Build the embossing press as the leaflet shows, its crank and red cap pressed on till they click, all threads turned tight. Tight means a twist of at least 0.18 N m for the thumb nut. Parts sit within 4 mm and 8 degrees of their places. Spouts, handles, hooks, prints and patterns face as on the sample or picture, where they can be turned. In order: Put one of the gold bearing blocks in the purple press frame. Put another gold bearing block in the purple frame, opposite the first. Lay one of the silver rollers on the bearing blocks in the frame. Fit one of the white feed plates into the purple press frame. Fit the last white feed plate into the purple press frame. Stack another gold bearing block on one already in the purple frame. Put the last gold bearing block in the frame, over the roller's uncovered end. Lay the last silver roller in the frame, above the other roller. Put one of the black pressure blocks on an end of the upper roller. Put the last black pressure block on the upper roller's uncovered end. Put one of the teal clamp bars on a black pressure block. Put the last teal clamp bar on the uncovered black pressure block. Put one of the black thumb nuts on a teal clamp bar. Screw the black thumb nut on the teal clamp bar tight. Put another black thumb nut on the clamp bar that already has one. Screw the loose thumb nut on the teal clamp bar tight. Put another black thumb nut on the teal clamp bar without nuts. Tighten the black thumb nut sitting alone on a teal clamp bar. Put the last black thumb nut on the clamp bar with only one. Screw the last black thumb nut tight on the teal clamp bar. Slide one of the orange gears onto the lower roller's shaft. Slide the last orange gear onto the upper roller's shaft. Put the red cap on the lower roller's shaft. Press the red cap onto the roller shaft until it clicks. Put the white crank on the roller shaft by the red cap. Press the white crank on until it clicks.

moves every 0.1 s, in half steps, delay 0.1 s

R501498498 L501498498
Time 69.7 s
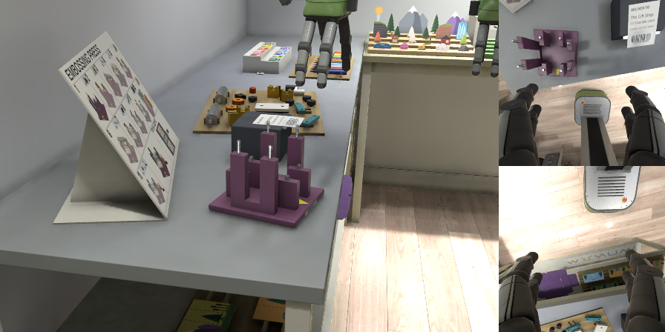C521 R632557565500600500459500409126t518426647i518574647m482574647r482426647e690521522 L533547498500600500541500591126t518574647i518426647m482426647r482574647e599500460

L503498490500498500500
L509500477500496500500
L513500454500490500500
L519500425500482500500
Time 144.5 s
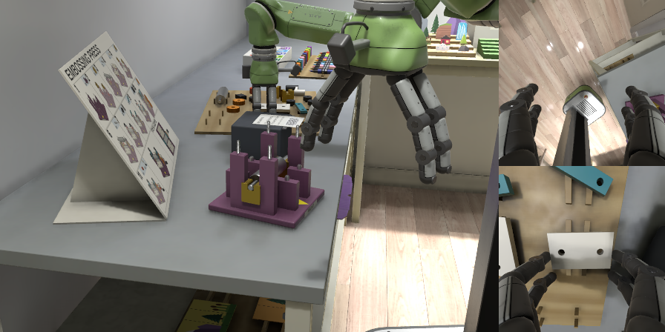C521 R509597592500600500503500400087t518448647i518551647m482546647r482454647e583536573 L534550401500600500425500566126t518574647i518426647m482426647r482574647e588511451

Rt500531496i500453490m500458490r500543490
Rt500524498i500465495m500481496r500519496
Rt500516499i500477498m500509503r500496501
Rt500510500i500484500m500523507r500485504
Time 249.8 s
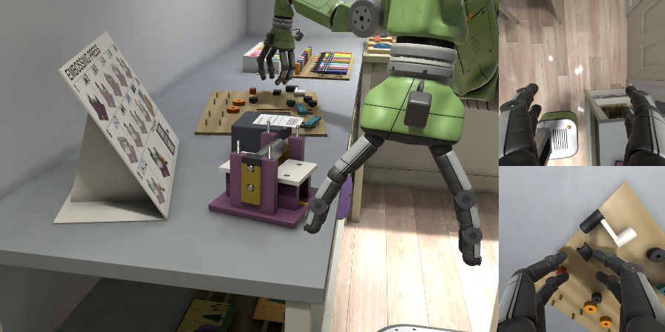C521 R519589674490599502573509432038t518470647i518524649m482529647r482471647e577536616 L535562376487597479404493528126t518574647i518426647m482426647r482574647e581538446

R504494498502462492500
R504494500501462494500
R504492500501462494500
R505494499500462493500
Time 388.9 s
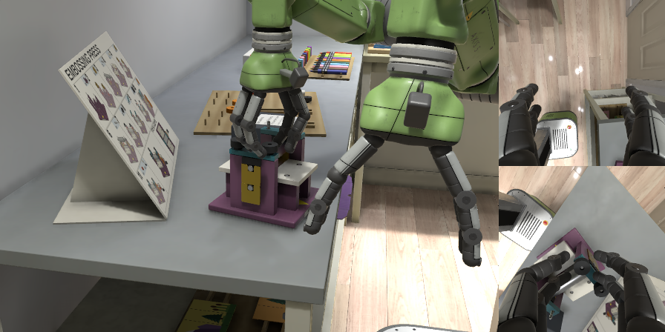C521 R509570465500600500425500434034t519475646i518526646m482525647r482475646e563527517 L535562376487597479404493528126t518574647i518426647m482426647r482574647e582535447

R503498502500390500500
R503498502500390500500
R503498502500392500500
R502498504500392500500
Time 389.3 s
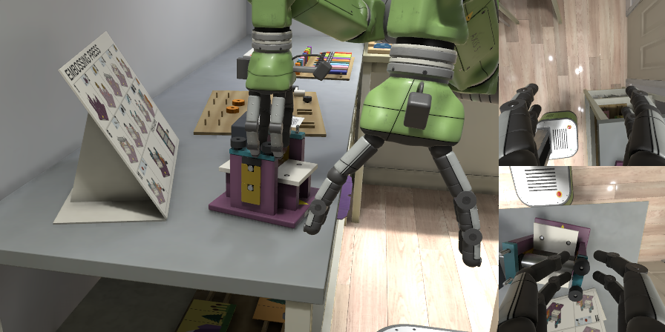C521 R509570465500600500497500400034t519475646i518526646m482525647r482475646e563526517 L535562376487597479404493528126t518574647i518426647m482426647r482574647e582535447

R503496502500390500500
R503498502500390500500
R503500502500390500500
R503498502500390500500
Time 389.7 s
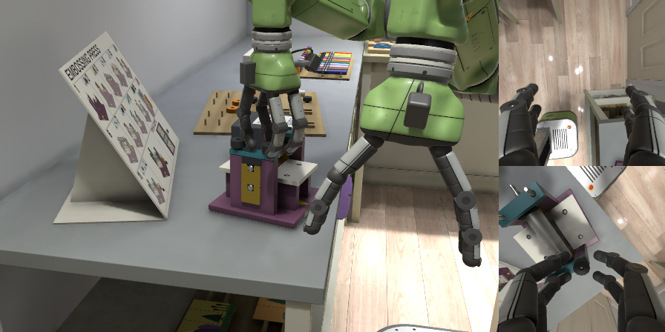C521 R509570465500600500572500430034t519475646i518526646m482525647r482475646e564524517 L535562376487597479404493528126t518574647i518426647m482426647r482574647e582535447

R503498502500390500500
R503498502500392500500
R503498502500392500500
R503498502500392500500
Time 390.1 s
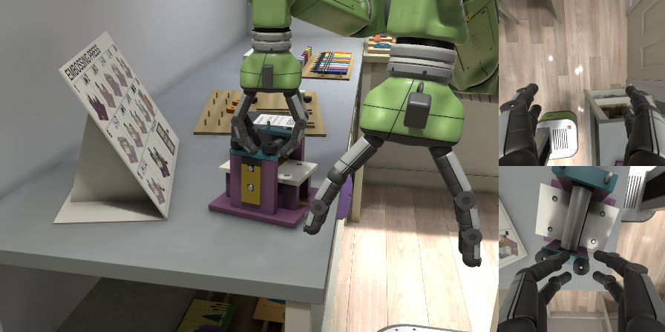C521 R509570465500600500600500505034t519475646i518526646m482525647r482475646e564522517 L535562376487597479404493528126t518574647i518426647m482426647r482574647e582535447

R502498504500390500500
R503498502500390500500
R502498501499390502500
R502498501497392501500
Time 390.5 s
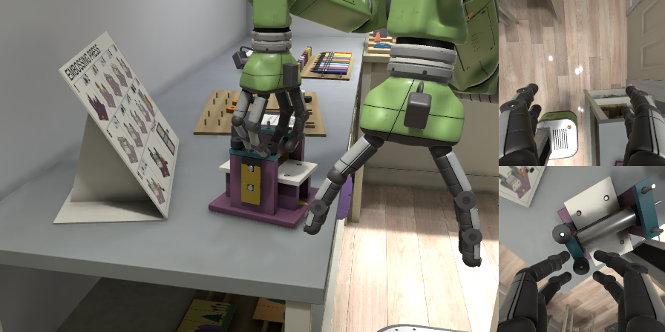C521 R508570465500600500555500583034t519475646i518526646m482525647r482475646e564519518 L535562376487597479404493528126t518574647i518426647m482426647r482574647e582535447

R503498502500392500500
R505498503500416500500
R511498502500460500500
R515500502500490500500
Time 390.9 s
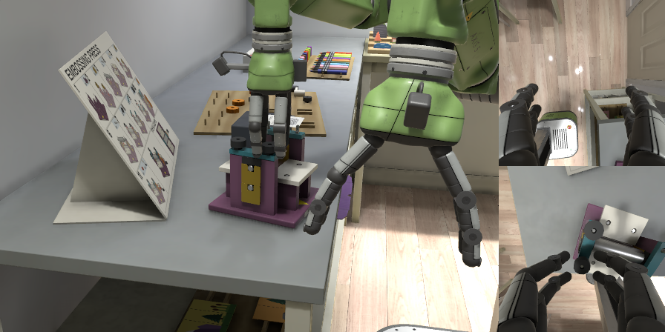C521 R509570465500600500510500599034t519475646i518526646m482525647r482475646e565518518 L535562376487597479404493528126t518574647i518426647m482426647r482574647e582535447

R521500501
R521500501
R516500500
R511500502
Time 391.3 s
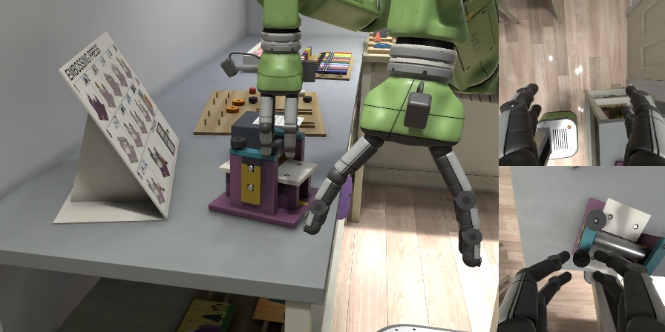C521 R513571465500600500510500600034t519475646i518526646m482525647r482475646e567520519 L535562376487597479404493528126t518574647i518426647m482426647r482574647e582535447

R506498501
hold
hold
Rt500505500i500495500m500495500r500505500
hold
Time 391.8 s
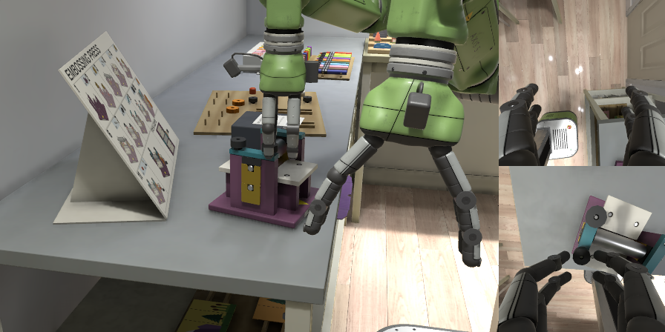C521 R513570465500600500510500600030t519478646i518524647m482523647r482477646e567520519 L535562376487597479404493528126t518574647i518426647m482426647r482574647e582535447

R501498503t500505500m500495500r500505500
Rt500505500i500495500m500495500r500505500
Rt500505500i500495500m500495500r500505500
Rt500499500i500495500m500495500r500505500
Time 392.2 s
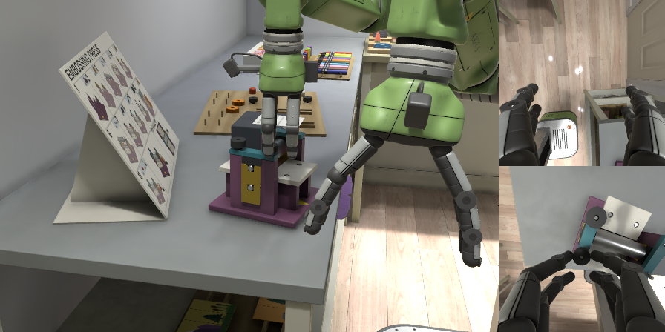C521 R513570465500600500510500600023t519481647i518520647m482517647r482483647e567520519 L535562376487597479404493528126t518574647i518426647m482426647r482574647e582535447

Ri500501500m500495500r500505500
R503500502m500495500r500505500
Rm500494500r500505500
Rt500501500m500494500r500505500
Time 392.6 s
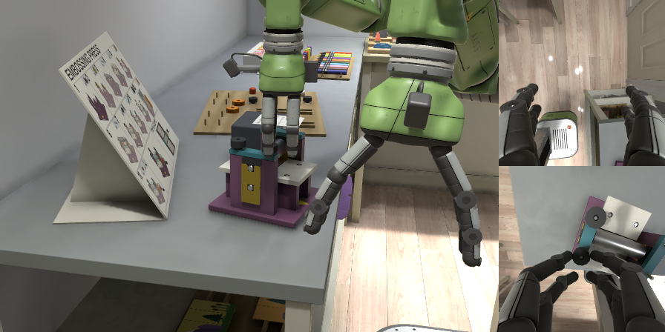C521 R513571465500600500510500600025t519479647i518521647m482512647r482488647e567520519 L535562376487597479404493528126t518574647i518426647m482426647r482574647e582535447

Rm500494500r500505500
Ri500499500m500494500r500505500
Rr500505500
Rt500508498i500489497m500490496r500509496
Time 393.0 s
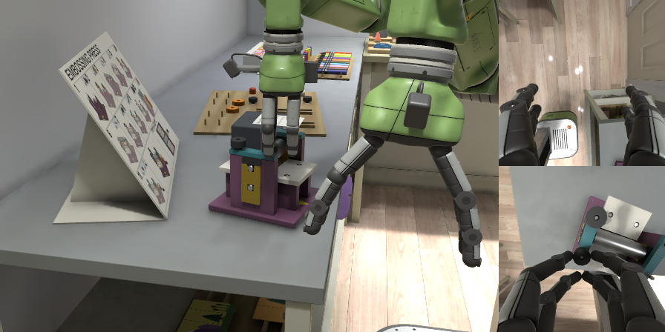C521 R513571465500600500510500600025t519480647i518521647m482506648r482493647e567520519 L535562376487597479404493528126t518574647i518426647m482426647r482574647e582535447

Rt500521491i500471487m500473483r500526484
Rt500531483i500458474m500461469r500539470
Rt500533481i500456471m500459466r500541467
Rr500540468
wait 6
R502496501499508502500
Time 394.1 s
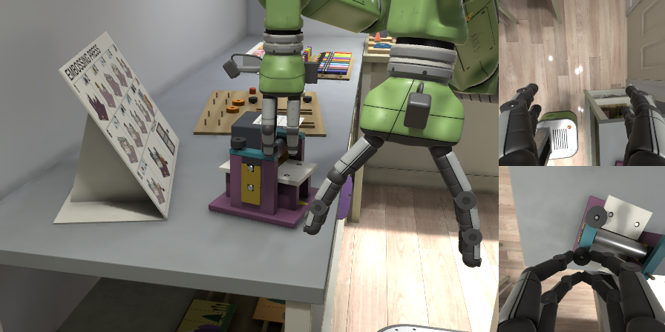C521 R513571465500600500510500599019t519483646i518518646m482504646r482495645e567520519 L535562376487597479404493528126t518574647i518426647m482426647r482574647e582535447

R503496499499522502500
R501496498500532500500
R501496498500536500500
R502496497500536500500
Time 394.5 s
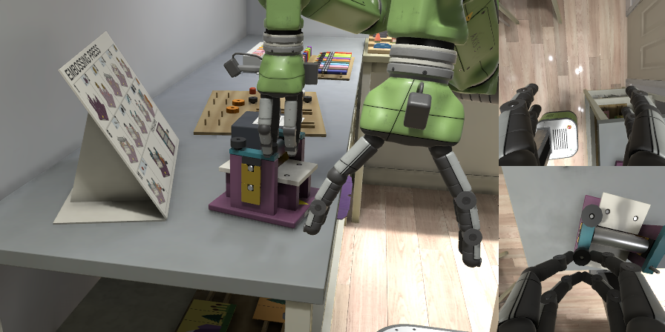C521 R513571464501600500527500596018t518483646i518518646m482504646r482495645e567520518 L535562376487597479404493528126t518574647i518426647m482426647r482574647e582535447

R502496497500536500500
R502496497499538502500
R499496497499538502500
R499496497500538500500
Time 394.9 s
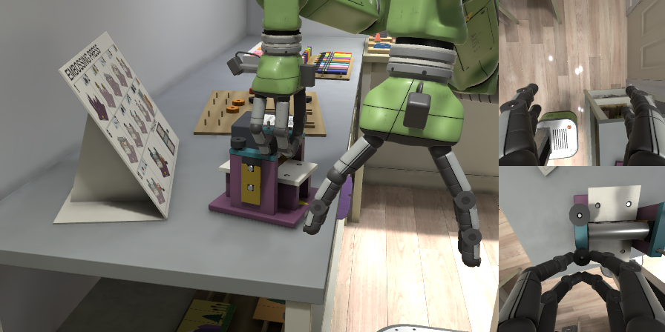C521 R512571463500600500554500584018t516483646i518518646m482504646r482495645e566521517 L535562376487597479404493528126t518574647i518426647m482426647r482574647e582535447

R499496497500540500500
R501496498500532500500
hold
R500496504501506503500
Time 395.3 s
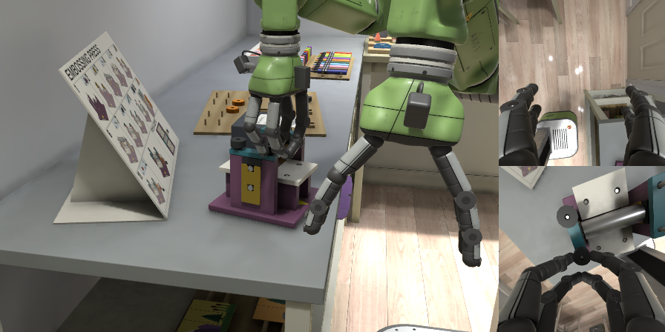C521 R512571462501600500570499572018t517484646i518517646m482504646r482495645e566520516 L535562376487597479404493528126t518574647i518426647m482426647r482574647e582535447

R499496506
hold
Rt501516493i499475489m500477486r500523487
Rt500501500i500499500m500499500r500501500
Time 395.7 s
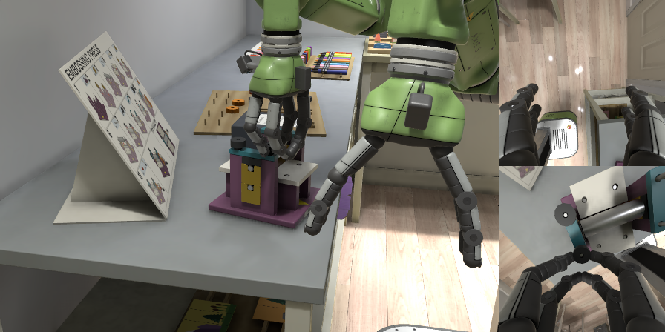C521 R512571462501600500570500571018t517484646i518518646m482504646r482495645e566521516 L535562376487597479404493528126t518574647i518426647m482426647r482574647e582535447

Rt500499500i500501500m500501500r500499500
Rt500499500i500501500m500501500r500499500
Rt500499499i500501499m500501499r500499499
Rt500498499i500501499m500502499r500498499
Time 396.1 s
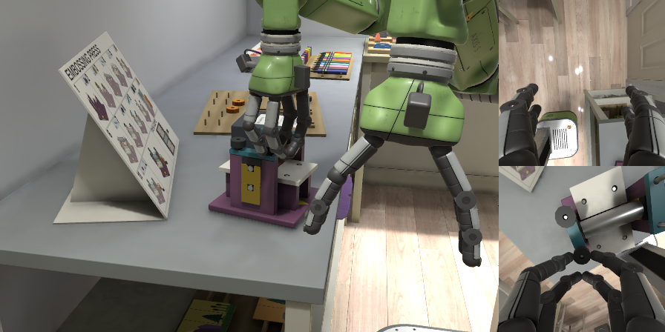C521 R512570462500600500571500571024t517481646i518521646m482507646r482493646e566520516 L535562376487597479404493528126t518574647i518426647m482426647r482574647e582535447

Rt501492500i500507500m500511500r500488500
Rt502491500i500508500m500516500r500485500
Rt501495501i500505501m500514501r500487501
Rt501500501i500500501
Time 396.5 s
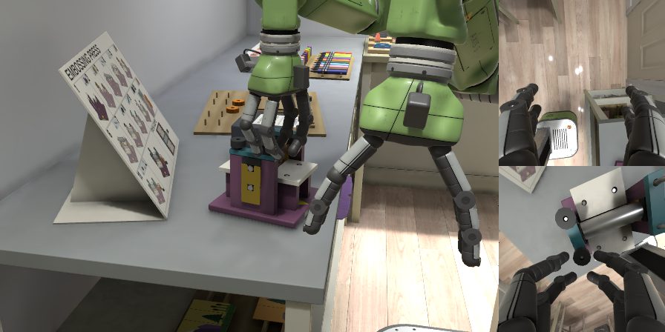C521 R511570462500600500571500571039t518472646i518527646m482521646r482479646e566520516 L535562376487597479404493528126t518574647i518426647m482426647r482574647e582535447

Rt500504500i500497500
Ri500496500
Rt500502500
hold
Rr500499500
